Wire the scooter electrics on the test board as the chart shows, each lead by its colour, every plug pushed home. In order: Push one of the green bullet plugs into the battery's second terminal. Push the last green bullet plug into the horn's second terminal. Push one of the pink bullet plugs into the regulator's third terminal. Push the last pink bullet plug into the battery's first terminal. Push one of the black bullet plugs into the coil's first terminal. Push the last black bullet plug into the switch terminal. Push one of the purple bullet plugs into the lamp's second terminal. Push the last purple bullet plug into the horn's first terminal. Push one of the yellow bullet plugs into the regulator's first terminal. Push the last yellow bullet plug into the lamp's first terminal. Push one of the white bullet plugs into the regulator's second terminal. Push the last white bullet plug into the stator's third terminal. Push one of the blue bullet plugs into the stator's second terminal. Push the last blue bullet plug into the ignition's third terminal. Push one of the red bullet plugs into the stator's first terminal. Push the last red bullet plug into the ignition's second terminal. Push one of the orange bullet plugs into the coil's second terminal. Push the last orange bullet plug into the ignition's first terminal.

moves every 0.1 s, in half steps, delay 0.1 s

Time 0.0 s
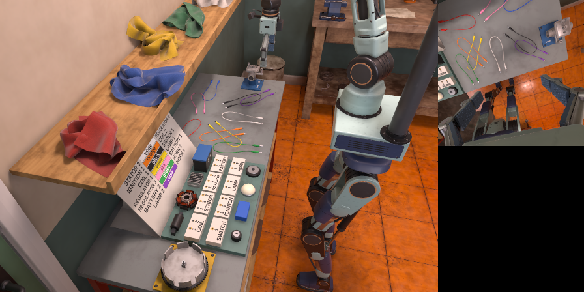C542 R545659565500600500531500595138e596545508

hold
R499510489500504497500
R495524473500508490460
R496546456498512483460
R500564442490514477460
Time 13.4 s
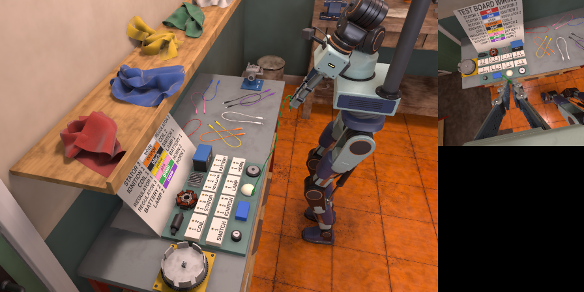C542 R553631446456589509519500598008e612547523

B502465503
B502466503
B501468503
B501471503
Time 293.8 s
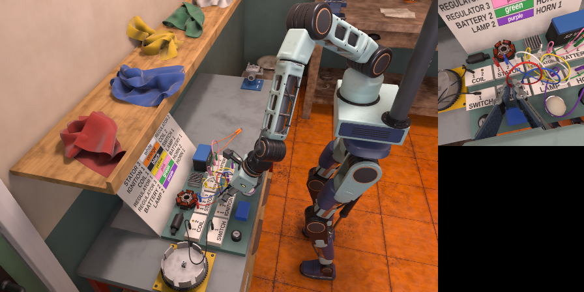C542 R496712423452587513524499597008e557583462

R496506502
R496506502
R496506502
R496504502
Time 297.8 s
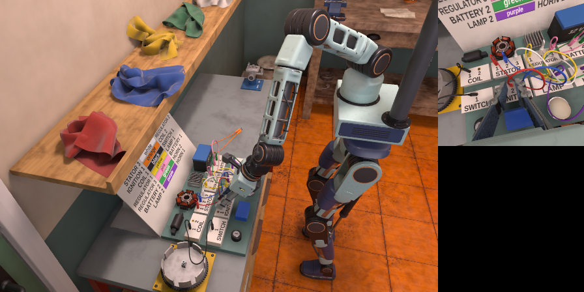C542 R496715423452587513524499597022e556584461

R517426498
R522414502501498498500
R526408518505492494500
R528416542513484487509
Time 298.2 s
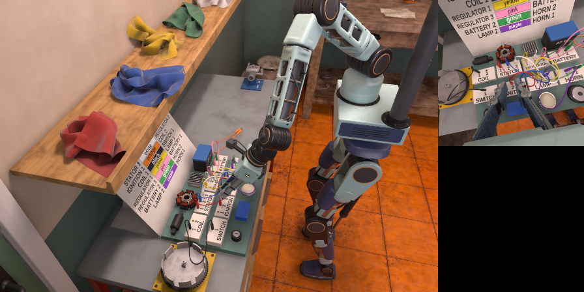C542 R501697424453587512522498598022e563571468

R523458571520474480500e507462566
R517510595525466474516e482490562
R507540607528464471500e468508554
R500544610531466471500e464520546
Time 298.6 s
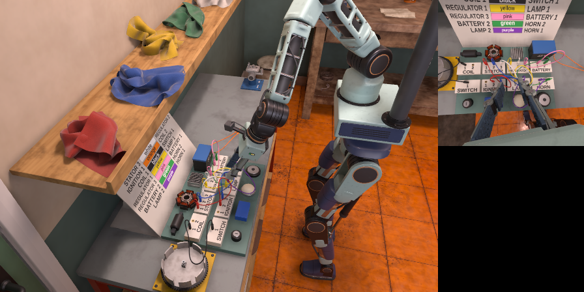C542 R504695443464592518497479598040e562566481

R499540608532468469500e461526543
R494534608530470468500e462530542
R492526608530472465500e464532540
R490518607530472465500e465534538
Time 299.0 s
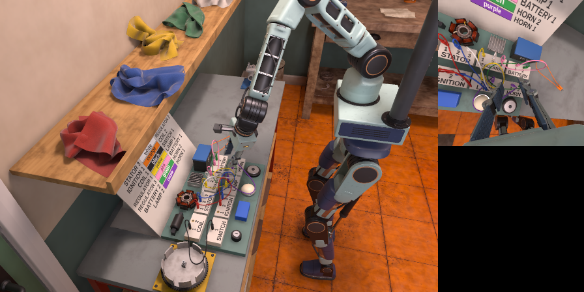C542 R503702466480592533468462587040e553573490

R493512603527474463500
R495510603526476460500
R501510600522478456500
R503512596516478454500
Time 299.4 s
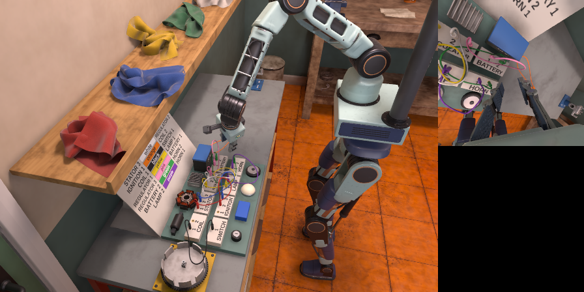C542 R502705488500588547441462571040e547580498

R510514591513482451500
R516520586508486451500e468560538
R519530583507492449500e463578537
R517538579507496449500
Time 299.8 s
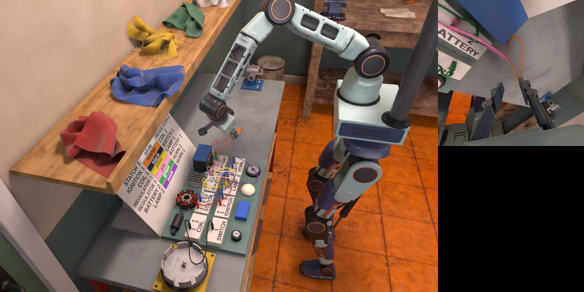C542 R505709508527580554424483562040e539594506

R506548563505498458500
R495552545504500472500
R489544527503500487500
R486532512501500496500
